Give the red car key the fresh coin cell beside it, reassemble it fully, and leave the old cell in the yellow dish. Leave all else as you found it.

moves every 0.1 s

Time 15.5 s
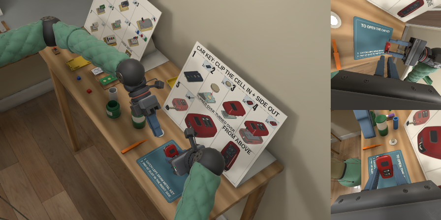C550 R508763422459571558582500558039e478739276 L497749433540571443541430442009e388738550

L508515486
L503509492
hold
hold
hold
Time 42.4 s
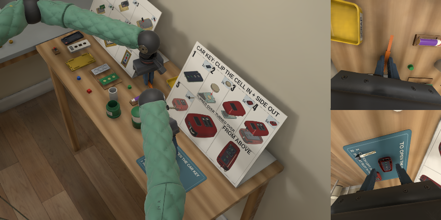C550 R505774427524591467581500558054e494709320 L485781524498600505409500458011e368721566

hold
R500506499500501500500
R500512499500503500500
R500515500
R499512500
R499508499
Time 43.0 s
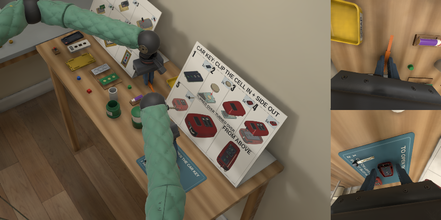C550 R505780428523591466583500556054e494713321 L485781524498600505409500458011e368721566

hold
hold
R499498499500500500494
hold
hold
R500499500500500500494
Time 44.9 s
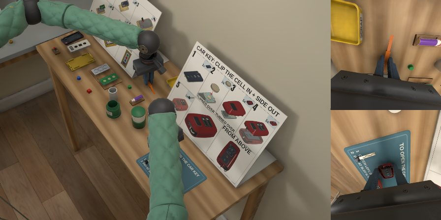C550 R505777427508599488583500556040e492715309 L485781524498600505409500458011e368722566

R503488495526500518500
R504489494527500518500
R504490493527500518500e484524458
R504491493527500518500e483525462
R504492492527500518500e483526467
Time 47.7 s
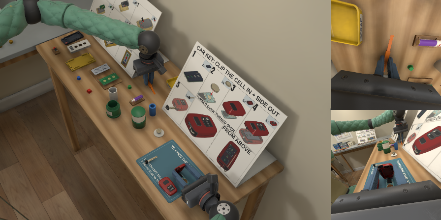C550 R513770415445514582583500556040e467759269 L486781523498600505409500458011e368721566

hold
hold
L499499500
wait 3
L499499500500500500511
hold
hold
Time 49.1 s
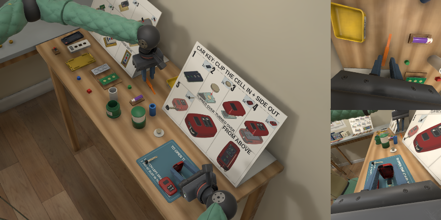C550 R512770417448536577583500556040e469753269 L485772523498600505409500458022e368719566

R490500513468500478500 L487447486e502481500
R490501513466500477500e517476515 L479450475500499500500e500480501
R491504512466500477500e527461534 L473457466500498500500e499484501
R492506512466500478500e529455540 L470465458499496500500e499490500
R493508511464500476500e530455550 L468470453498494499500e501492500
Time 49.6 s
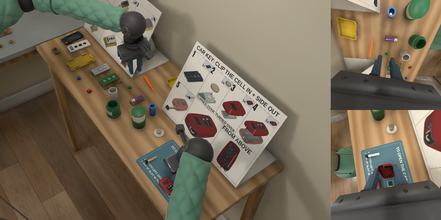C550 R507772424474589538583500556040e481732280 L473750507499600504411501454022e365709568

R493509510466500477500e526468555 L469477453497492499500e503495500
R494510508467499478500 L470480452497491499500
R495510507468499479500 L476484460497491499500
R495509505471500480500 L482488470498493499500
R496507504477500483500 L490494484
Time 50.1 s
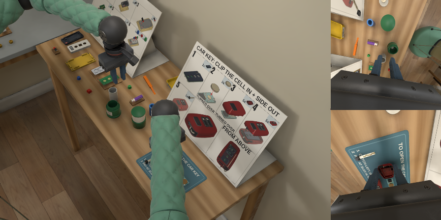C550 R505778427510598485583500555040e492718307 L461742487501600501418501443022e366706567

R497506502482500488500e507492540
R497506501485500491500e506493535
R498505500488499493500 L499498499
R499503499494499496500
hold
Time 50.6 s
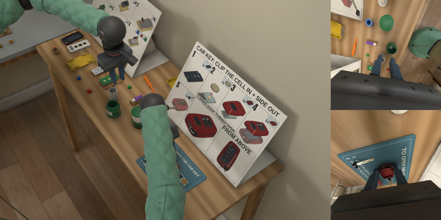C550 R505780428523591466583500556040e494713321 L461742487500600500418500442022e366706567

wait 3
R499499500
hold
R499499499
L500498498
hold
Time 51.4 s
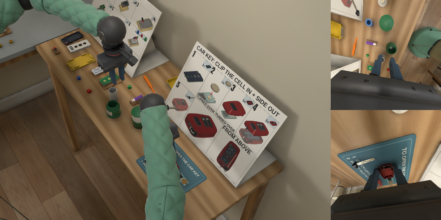C550 R505780428523591466583500556040e494714321 L461742487500600500418500442022e366706567

R500499499 L500498498
hold
R499499499
R499499499500500500514
hold
hold
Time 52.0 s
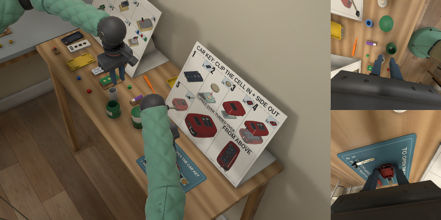C550 R505780428523591466583500556054e494714321 L461742487500600500418500442022e366706567

hold
R499493499
R500480497502500501500e500491500
R503467491507500504500e498476483 Le504503498
R509460478517500511500e492480451
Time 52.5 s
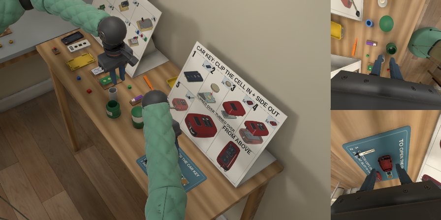C550 R506772425519594472583500556054e494708317 L461742487500600500418500442022e366706567

R515458466525500518500e485502426 L504499492
R518458459530500521500e478519417 L516502475
R517462462529500520500e477519430 L524504465e538491479
R516467468524500517500 L521504470e528465482
R512471474520500514500 L514502480e517449485
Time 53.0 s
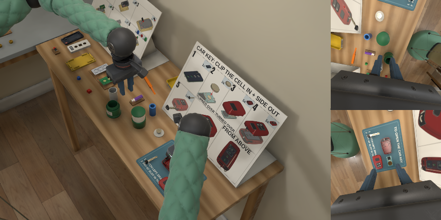C550 R514753408487597518582501557054e483711280 L469744475500600501418500442022e376700561

R509471477519500513500 L511500485e514449484
R511464472523500516500 L513501481e519451478
R516457464528500520500 L518502474e526452470
R519453459531500522500 L528504461e537449457
R519453459530500521500 L536506451e547454445
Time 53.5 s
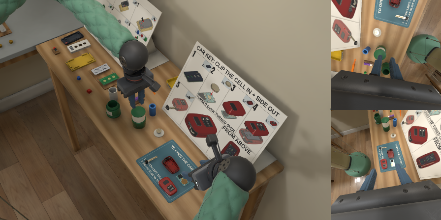C550 R522733390459571558582500557054e472716259 L480746460500600500418500442022e387672548

R518454462528500519500 L541507444500501500500e553465437
R515459468525499517500 L541507444e552481437
R507475482515499511500 L540507444e550496440
R501489495 L539507445e548508443
R497496502501500501500 L538510445499501499500e547517443
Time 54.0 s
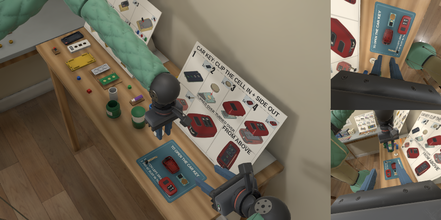C550 R528719379448543574582500558054e466720252 L502751430499600501418500443022e411660517

L536513448e543523445
L530516455e536526453
L522520466e529527462
L516525477e523528471
R498498502 L511529484e520530477
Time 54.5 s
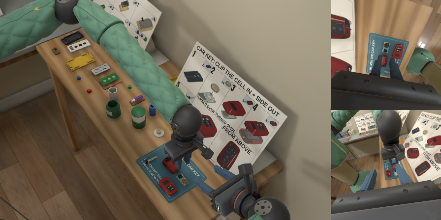C550 R528719379448542574582500557054e466720252 L516762411499600500417500444022e426669496

L508531487e517530481
L506530489e515527482
L503519493e510521488
Le507514492
hold
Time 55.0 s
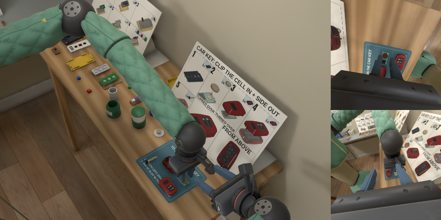C550 R528719379448542574582500557054e466720252 L518772407500600500417500444022e431677491

L498498501
hold
hold
L499498501
R499498501 L498498502
L498498502
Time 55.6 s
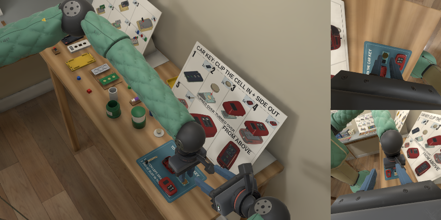C550 R528719379448542574582500557054e466720252 L518772408500600500417500444022e431677492

hold
R498498501
hold
hold
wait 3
L499506500500502500500
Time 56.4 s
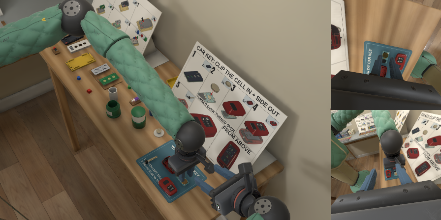C550 R528719379448542574582500557054e466720252 L518772408500600500417500444022e431677492

L499514499500503500500
L499515499500503500500
L499512500
L499509500
L498508500
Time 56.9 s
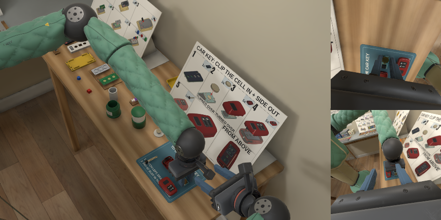C550 R528719379448542574582500557054e466720252 L518780407500600500415500447022e432681491

L498505500
hold
hold
L499498501500500500492
hold
hold
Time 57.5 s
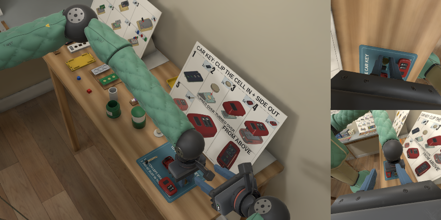C550 R528719379448542574582500557054e466720252 L518781408500600500415500447019e432682491

L498498500
L498498500500500499492
hold
hold
hold
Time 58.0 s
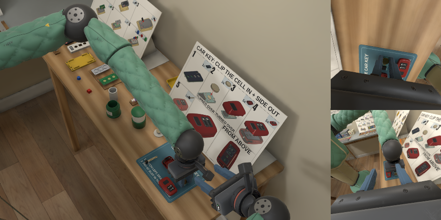C550 R528719379448542574582500557054e466720252 L518781407500600500415500447018e432682491

L499484501499500500500e501499496
L498469502497500498500e497491503
L493455505489499493500e485488529
R496497503501500500494 L486450508481499487500e473493554
R487496517507500505500 L483445512474499483500e463490565
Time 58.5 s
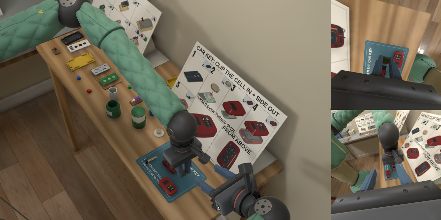C550 R527719379448542574582500557054e466720252 L516765409510598486416501446018e424674505

R477495531514500510500 L482446512472499482500e458490563
R472497539519500514494 L482446511471499481500e456499562
R470497541521500515500 L482446510471499481500e457516561
R474496536518500513494e505542517 L484449511473500483500e462528555
R478496529515500510500e503552521 L484452511475500484500
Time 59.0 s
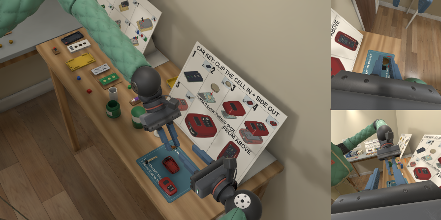C550 R516718396443510581582500558036e467732256 L508740414537576447417502444018e400672537

R481497525513500509500e501558524 L483452511475499484500
R481496525512500508500e500556526 L481447512473499482500
R479495527510500507500e500554530 L481446514473499482500e467546537
R479493529507500505500e501548532 L482449514475499483500e474545529
R478493529e501545535 L486461510481499487500e483542519
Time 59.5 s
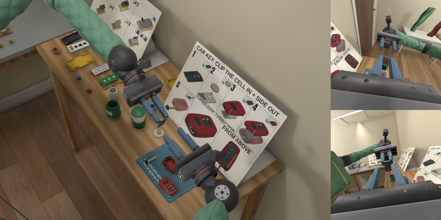C550 R506716410443485581582500558036e466758267 L499715421555533423418500442018e382686556

R479493528e502540536 L492481505490500493500e495535509
R484494520e501529529
R492497510
R497497502
hold
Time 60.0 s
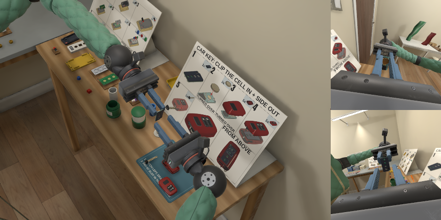C550 R499714420443483581582500558036e466769276 L497708423557518420418500442018e379691559

hold
hold
hold
hold
hold
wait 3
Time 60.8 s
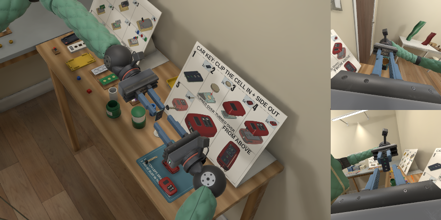C550 R499714420443483581582500558036e466769277 L497708423557518420418500442018e379691559

hold
hold
L498498499
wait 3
R496498504500500501500e501508510
R493498508500500502500e501512514
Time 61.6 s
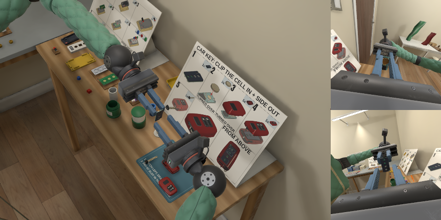C550 R499714420443483581582500558036e466770277 L497708423557518420418500442018e379691559

R492498510499500502500e501513516 L498498500
R493498509499500502500e501511515
R495498506e501508512
Re502504508
hold
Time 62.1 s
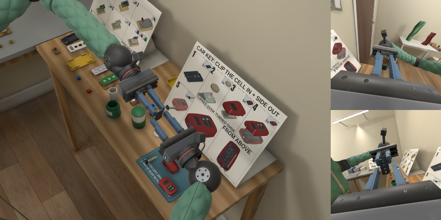C550 R496714424444482581582503558036e466773281 L497708423557518420418500442018e379691559

R498498500
R498498500500500500464
hold
hold
hold
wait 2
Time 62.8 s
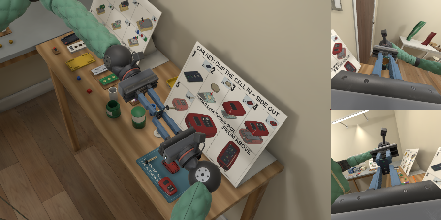C550 R496714424444482581581503558022e466773281 L497708423557518420418500442018e379691559

L496498502
L494497505e499511502
L493497506e497512504
L494497506e498512503
L496497504
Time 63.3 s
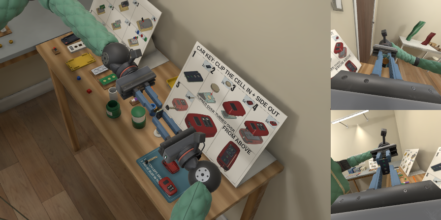C550 R496714424444482581582503558022e466773281 L495707425557518420418500442018e377691560

hold
hold
hold
L490501514505503499500
L483505528511507498500
L481510537517511496500
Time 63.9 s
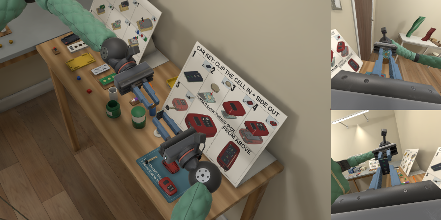C550 R496714423444482581582503558022e466773281 L492708430554523419416506446018e372697564

L484514538522514495500e487528509
L485517537525515495500
L485518537526516496500
L485519540527517496500
L485520544529518495500
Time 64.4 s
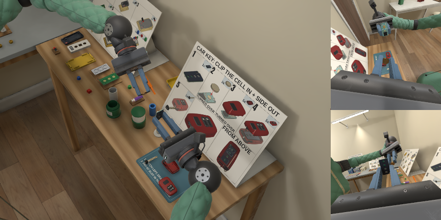C550 R496714423444482581582503558022e466774281 L485718450536554424407530478018e365703568

L484522551533520494500e495482501
L482526559538523493500e495477500
L483527563540524493500e496477499
L486528566541524493500e496480499
L497530567538523494500e500485498
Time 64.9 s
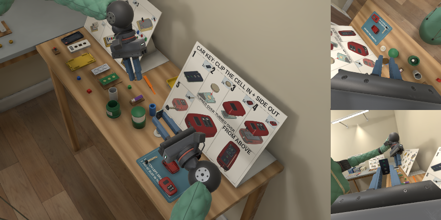C550 R496714424444482581582503558022e466773281 L477732480521589460415537538018e359692569

L510532566534521496500e509492495
L525533558526517498500e519500492
L537533551519513499500e529505488
L545533542512509501500e535509485
L545532535508506501500e540513482
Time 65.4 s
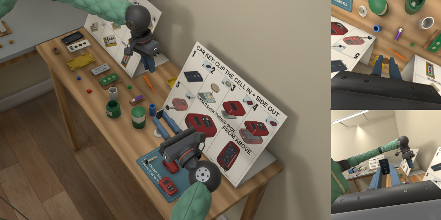C550 R496714424444482581582503558022e466773281 L488747507517598492431518570018e367692566

L541529528506505501500e538515482
L533526521504503500500e532515484
L527524515503502499500e527516486
L524524511502501499500e526517486
L522524508e524515486
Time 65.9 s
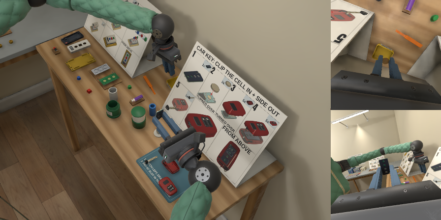C550 R496714424444482581582503558022e466773281 L508764519515599498436511576018e380698559

L519523507
L512515504
hold
L499498500
hold
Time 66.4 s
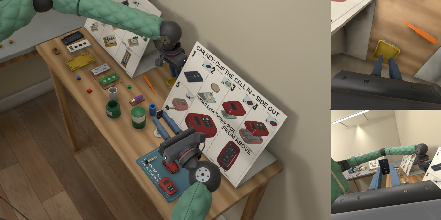C550 R496714424444482581582503558022e466773280 L514770521515599499436511576018e384701557

hold
hold
hold
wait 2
L499498501
hold
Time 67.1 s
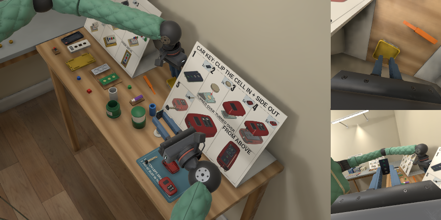C550 R496714423444482581582503558022e466773280 L514771521515599499436511576018e384701557

L499498500
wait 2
L501506499
L503514498
L502517498
L500515500
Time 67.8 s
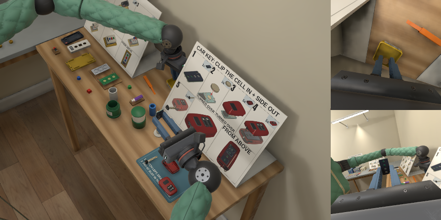C550 R496714423444482581582503558022e466773281 L515775520515599499436511576018e386704556

L499512501
L499510501
L499506501
L498502500
L498499500
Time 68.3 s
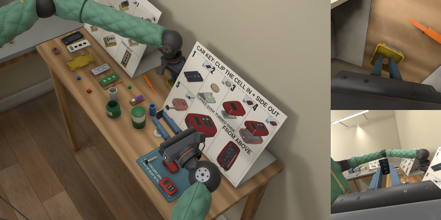C550 R496714424444482581582503558022e466773280 L515780520515599499436511576018e386707556

hold
hold
L499499501500500500510
L499499500500500500507
hold
hold
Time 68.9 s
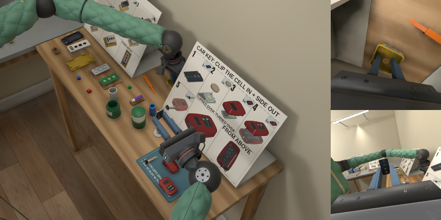C550 R496714424444482581582503558022e466773280 L515780520515599499436511576028e386707556

L497489501e506497496
L494473501e503490498
L485457497e495484503
L470449490e484479509
L458452480500499500500e478479512
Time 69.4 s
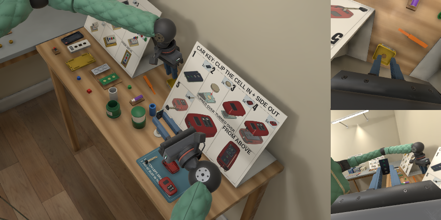C550 R496714424444482581582503558022e466773280 L509766518516599499436511576025e380698559

L451460471499497501500e476482512
L448472461499494502500
L449483453498490502500
L459492449498486503500e499495500
L473496449498482504500e515493491
